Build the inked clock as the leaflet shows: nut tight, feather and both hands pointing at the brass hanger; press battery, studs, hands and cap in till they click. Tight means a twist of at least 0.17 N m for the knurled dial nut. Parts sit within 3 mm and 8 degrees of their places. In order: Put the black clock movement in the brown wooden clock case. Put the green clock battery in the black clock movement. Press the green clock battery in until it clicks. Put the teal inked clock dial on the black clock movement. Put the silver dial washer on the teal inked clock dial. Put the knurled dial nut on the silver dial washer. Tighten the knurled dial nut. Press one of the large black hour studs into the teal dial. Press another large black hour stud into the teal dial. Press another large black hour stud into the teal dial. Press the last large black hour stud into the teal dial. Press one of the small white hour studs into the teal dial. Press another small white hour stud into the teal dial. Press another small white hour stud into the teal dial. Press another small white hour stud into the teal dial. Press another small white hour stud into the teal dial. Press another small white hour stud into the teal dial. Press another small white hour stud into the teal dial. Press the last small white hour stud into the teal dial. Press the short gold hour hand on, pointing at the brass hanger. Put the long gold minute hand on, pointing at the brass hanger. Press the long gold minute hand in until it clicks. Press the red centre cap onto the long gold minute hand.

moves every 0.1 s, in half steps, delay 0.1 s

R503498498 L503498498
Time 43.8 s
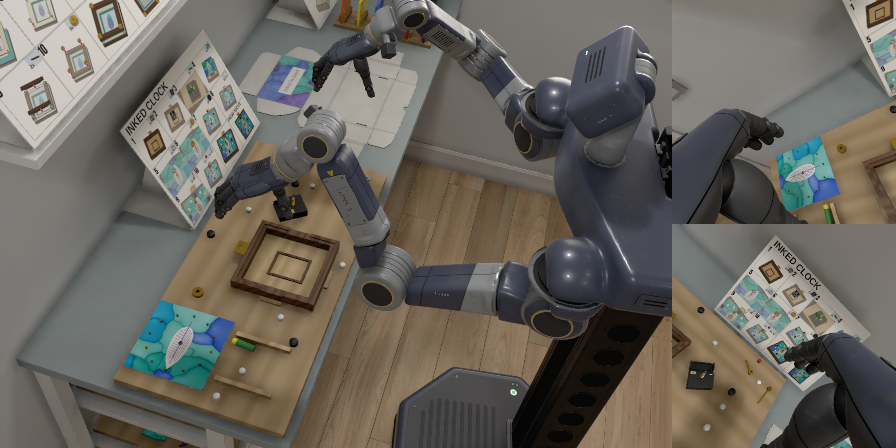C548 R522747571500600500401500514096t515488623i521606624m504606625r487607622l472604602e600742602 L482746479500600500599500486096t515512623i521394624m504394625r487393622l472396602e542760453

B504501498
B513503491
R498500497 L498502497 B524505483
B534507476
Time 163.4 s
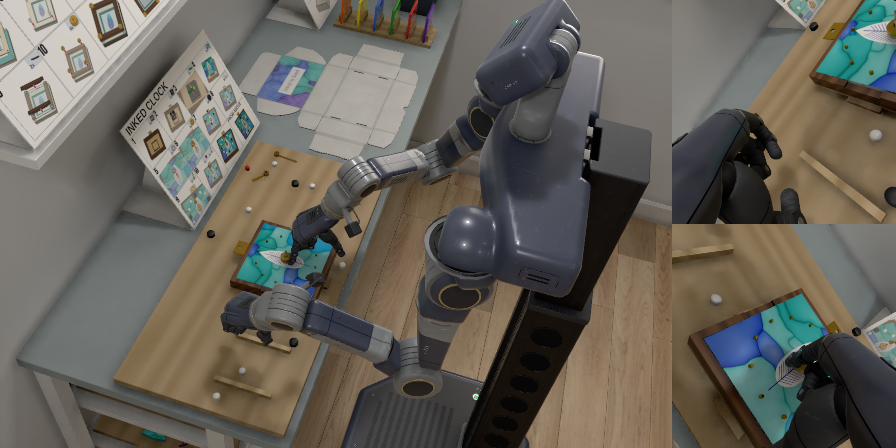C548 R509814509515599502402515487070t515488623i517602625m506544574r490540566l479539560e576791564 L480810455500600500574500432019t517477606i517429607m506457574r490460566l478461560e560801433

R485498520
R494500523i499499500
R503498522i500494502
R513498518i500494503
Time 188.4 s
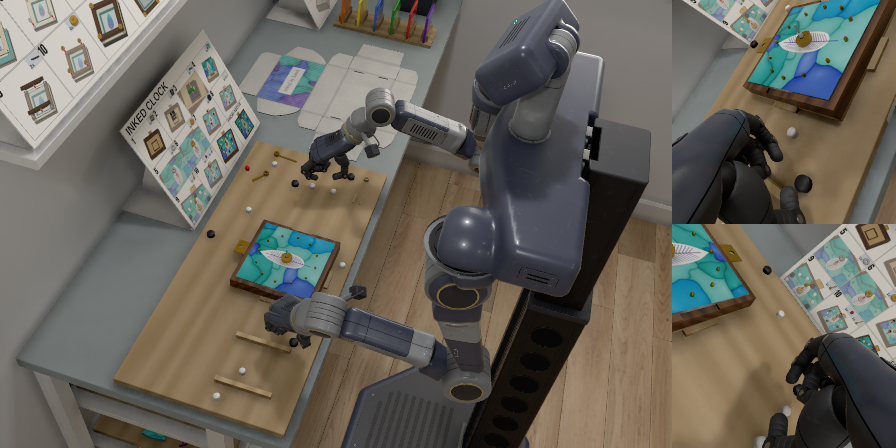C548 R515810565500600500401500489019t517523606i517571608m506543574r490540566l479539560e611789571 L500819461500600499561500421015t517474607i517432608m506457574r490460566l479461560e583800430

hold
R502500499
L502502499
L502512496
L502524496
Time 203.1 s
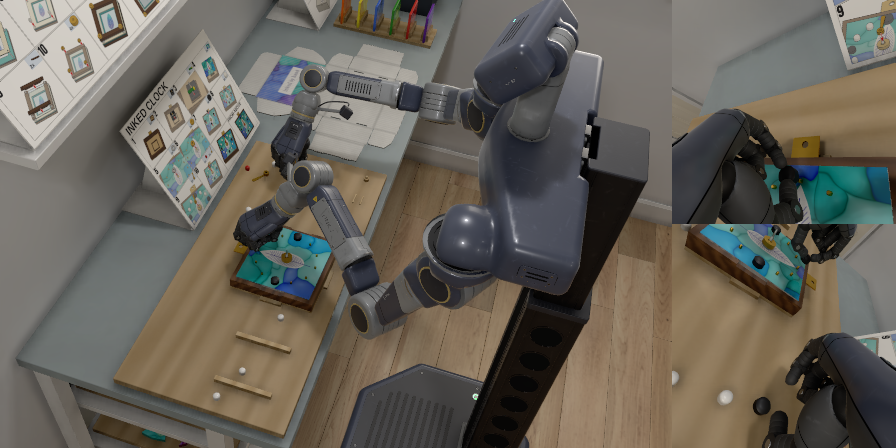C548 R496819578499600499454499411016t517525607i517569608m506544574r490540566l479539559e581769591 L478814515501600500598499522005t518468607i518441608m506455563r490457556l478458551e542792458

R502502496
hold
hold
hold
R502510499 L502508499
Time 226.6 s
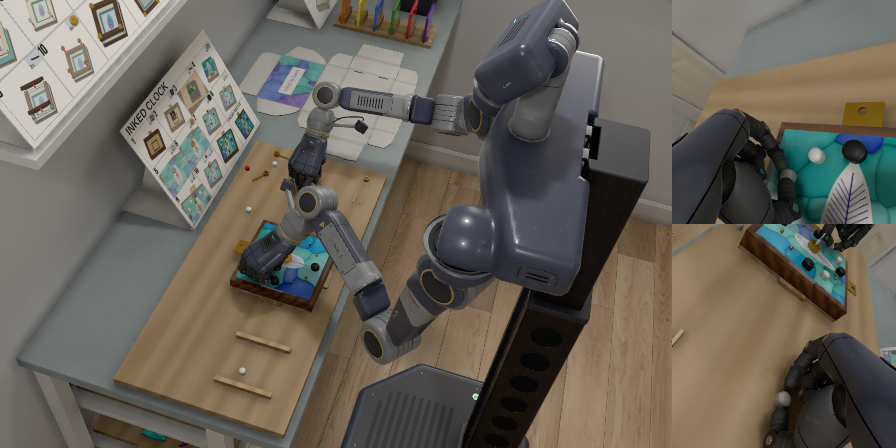C548 R507829576500600500462500407012t517528607i517566607m506543574r490540566l479539559e588775588 L482819498500600500592500538002t517466607i519443608m507455563r490457556l478458551e548797448

Rt500505500 L501506497t502487493i502513491
Ri500495500 L501510497
Ri501494500 L502512496t502486493
Rt500502500 L503516498
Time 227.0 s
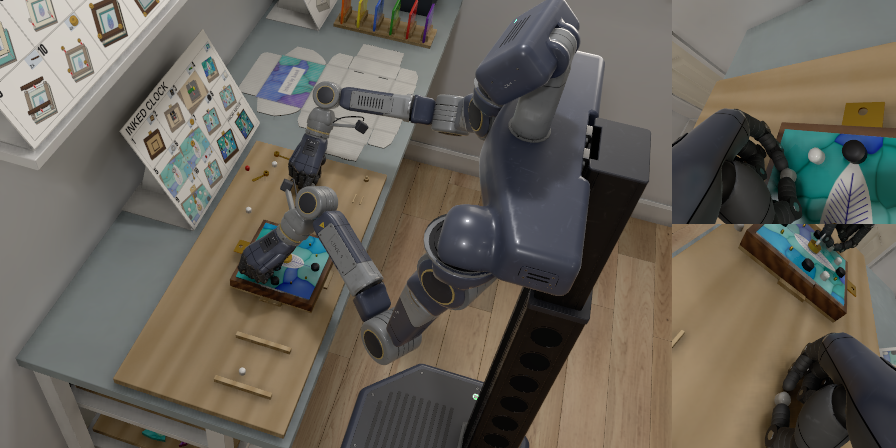C548 R507828576500600500462500407005t517532607i518562608m506543574r490540566l479539559e588775588 L482820498500600500592500538002t518466606i520443608m507455563r490457556l478458551e548797448

Rt500502500i500496500 L502520499
Rt500500499i500498499 L502522499
Rt501505497i501493496m500500498r500500498l500500498
Rt501510494i502489493m500500497r500500497
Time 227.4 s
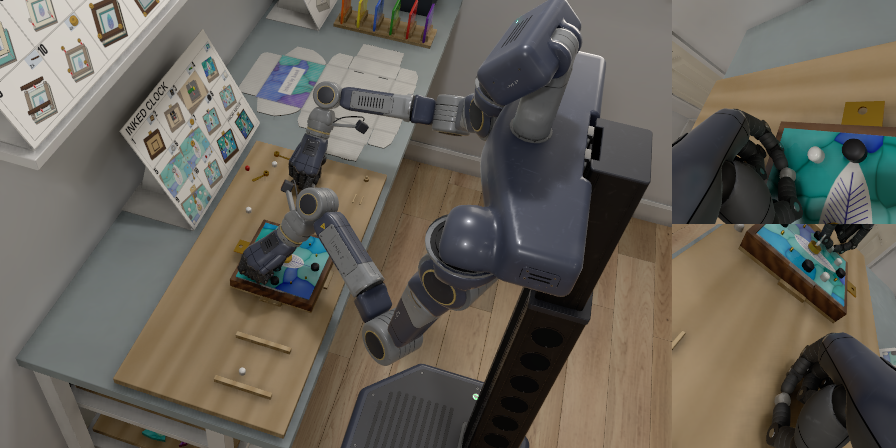C548 R507828575500600500462500407003t517533606i518558608m506543574r490540566l479539559e588775588 L482820498499600501592501538002t519466606i520443607m507455563r490457556l478458551e548797447

Rt502511494i503489493m500500497l501500497
Rt502513494i503487493m500500497r500500497
Rt501512494m500500497r500500497l501501498
Rm500500497l500501498
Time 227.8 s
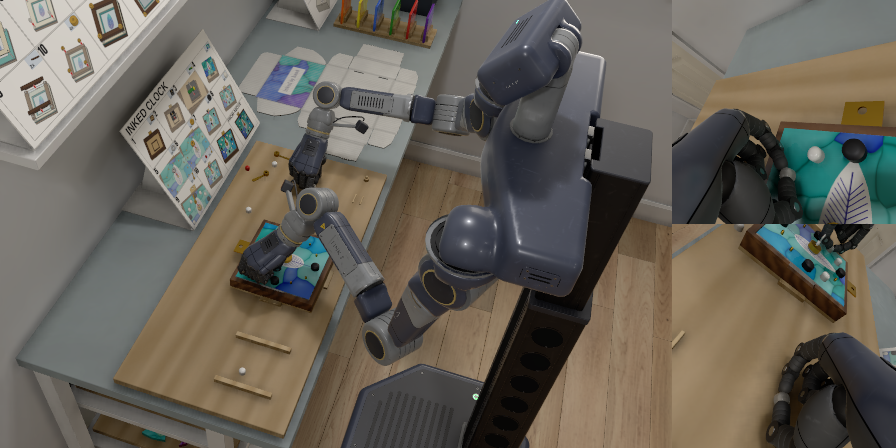C548 R507828575500600500462500407001t518534606i519557608m506543570r490540562l479539556e588775588 L482820498499600501592501538002t519466606i520443607m507455563r490457556l478458551e548798447

Rm500500497r500500497l500500498
R498502501m500500497l500500498
Rt501511494i503488493m500500497r500500497l500501498
Rl500501498
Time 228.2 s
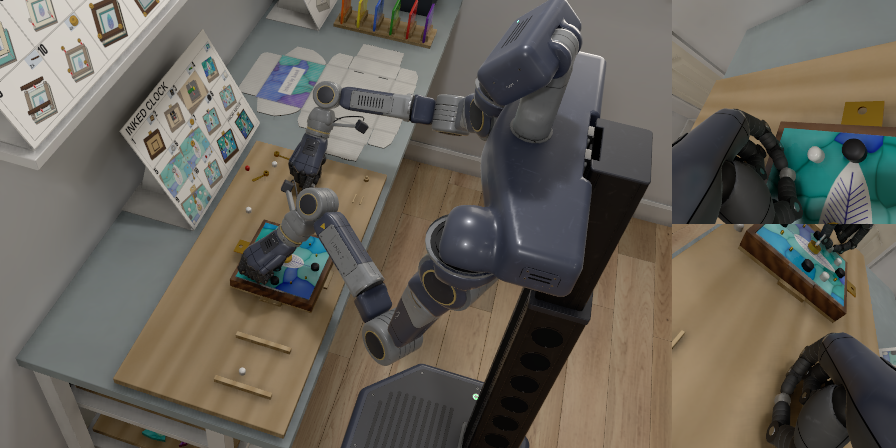C548 R507828576500600500462500407001t518534606i519557608m506543566r491540559l479540553e588775589 L482820498499600501592501538002t519466606i520443607m507455563r490457556l478458551e548798447

Rt501510495m500501498r499501498l500501498
R499502498i495491494
R499494498t502509496m500501499l500501499 L501514497t500493497i500507497
R499478498m500501499r500501499 L501506497t499500500i500501500
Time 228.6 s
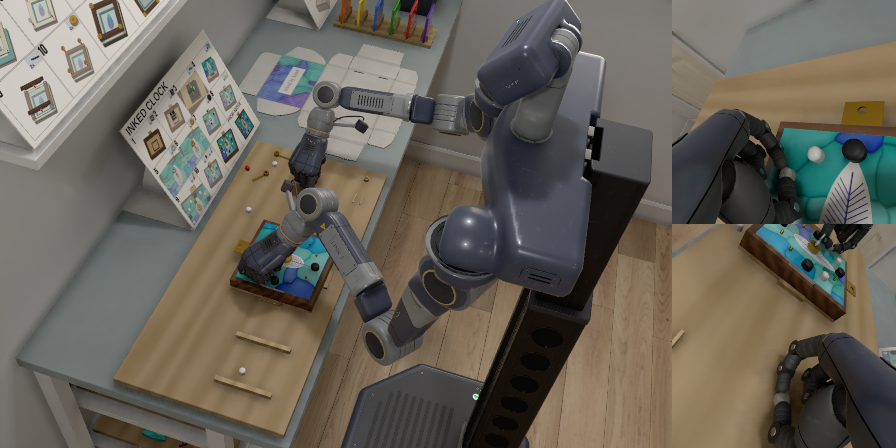C548 R507828576500600500462500408001t517534606i521557608m506544563r490541557l478541551e588775589 L482820498499600501592501538002t518466606i520443607m507455563r490457556l478458551e548798447

R499458496i502490494e502484513 L502502496t500502500i500499500
R499444488t502508495i502491495r500502499e503480518 L502502496t500503500i500497500
R501444470t501507495i501492495 L502500496t500505502i500496500
R501454441t501507496i501492496 L502496496t500506502i500493501m500501503r500501502l500501501
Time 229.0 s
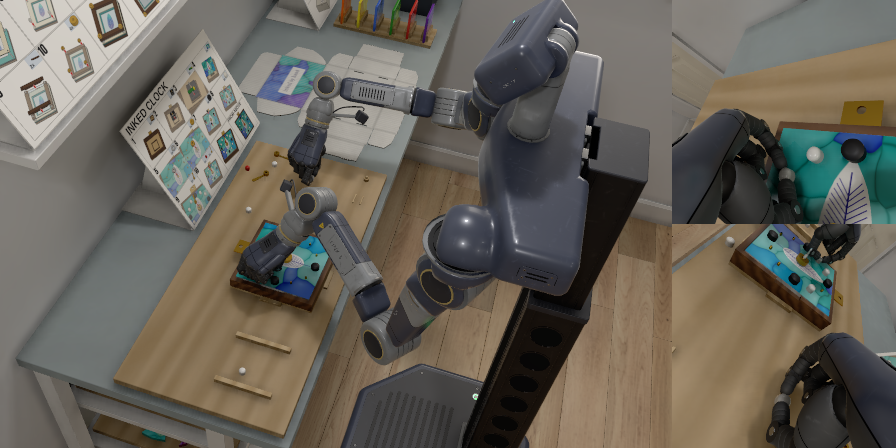C548 R506819574500600500462500408002t518534607i519557608m506545562r490543556l478542551e589772591 L482820498500600500592500538005t518469605i519441607m507455563r490457556l478458551e548798448

R500472420 L502486496500502500500t500504500i499494500m500501506r500500504l500500503
R500488405i502492495 L501478494500508500500t499501499i498496500m500500506r500501504l500501504
R499496401t501508496e490514485 L499478488500520500500m499500506r500503504
R498500399e485512486 L500486478500534500500m499500505r500502504l501502504
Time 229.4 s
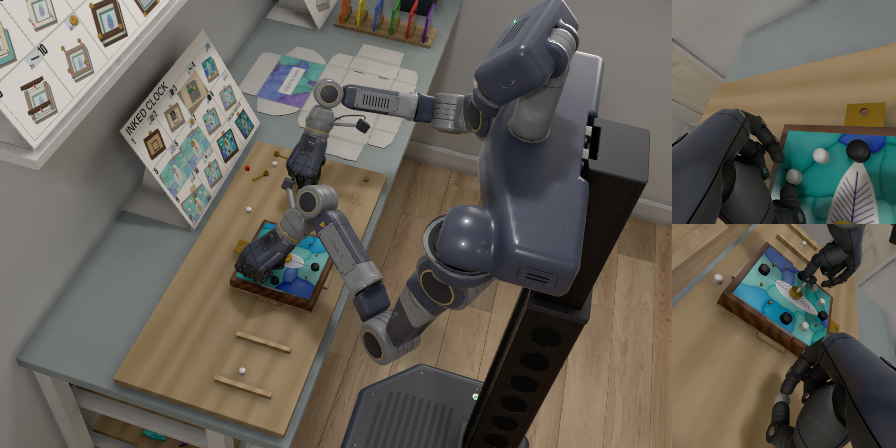C548 R506814556500600500462500407002t518533607i519557608m506545562r490543556l478542551e588774589 L482817498500600500594500534013t517473606i518434607m507456569r490458560l478459555e548798448

R498500399 L500494471500546500500t500499500m500500504r500501505
R499498401t501508495i501491495 L497500468500552500500r500499503l501501503
R500498408 L496500466501556502500r500500502
R499500418 L499500467501556502500m500500501l500500501
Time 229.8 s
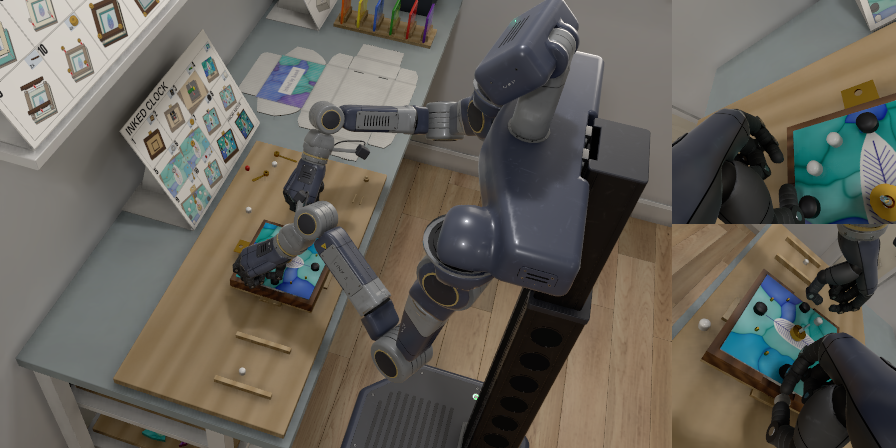C548 R506814535500600500462500407002t518533607i519557608m506545562r490543556l478542551e584778586 L481816492501600499600499498012t517472606i518434607m506456574r490460565l479461559e553800440

R500502437 L499500467500556500500
R500504458e485502493 L497502468500556500500
R501504477 L497502468501556502500
L500500468500558500500
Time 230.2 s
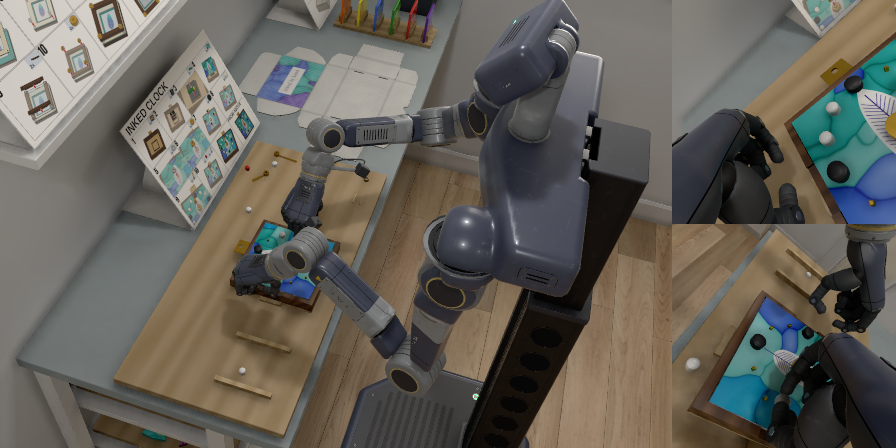C548 R505814523500600500462500407002t518533607i518557608m506545562r490543556l478542551e579779582 L480816485500600500590500457012t517472606i518434607m506456574r490460566l478461559e560801434

R503500498 L499500467500558500500
L497502468500556500500
L497500468500556500500
L498500470500556500500
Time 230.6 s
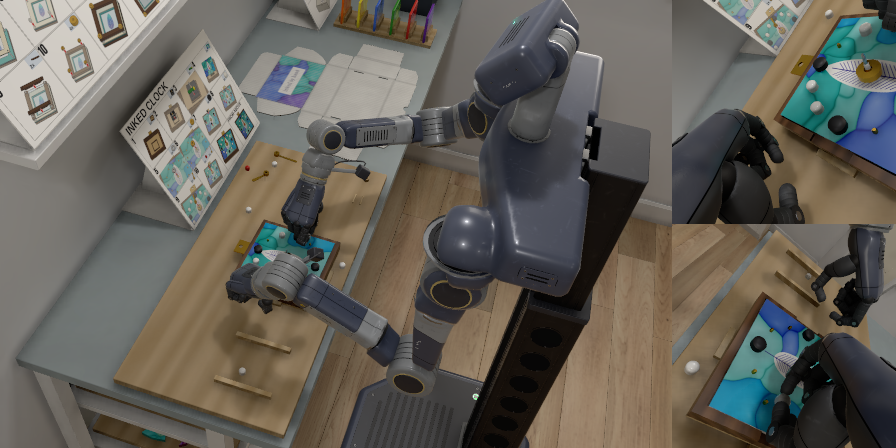C548 R506815522500600500462500407002t518533607i518557608m506545562r490543556l478542551e579779582 L480817478500600500563500423012t517472606i518434607m506456574r490460566l478461559e559801434

L497500468500556500500
R502498499 L499502467500558500500
L499500467500558500500
L498500470500556500500
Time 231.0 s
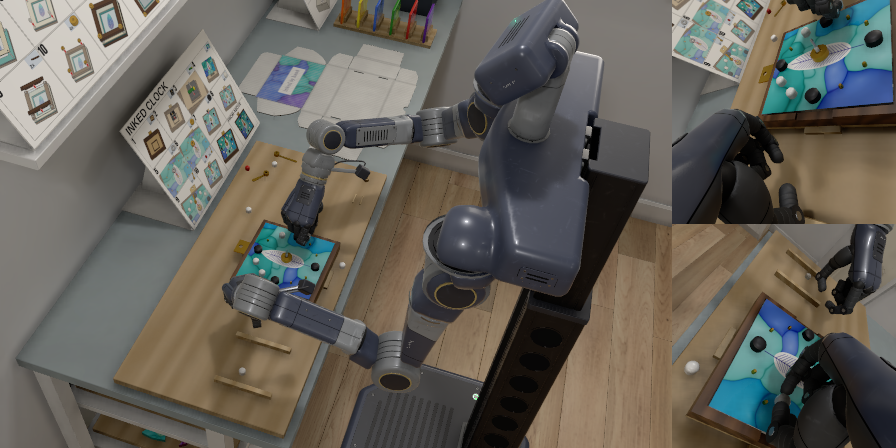C548 R505815522500600500462500408002t518533607i518557608m506545562r490543556l478542551e579779582 L479817471500600500525500403012t517472606i518434607m506456574r490460566l478461559e551800435

L498500470500556500500
L498502470500556500500
L498500470500554500500
L498500472500548500500
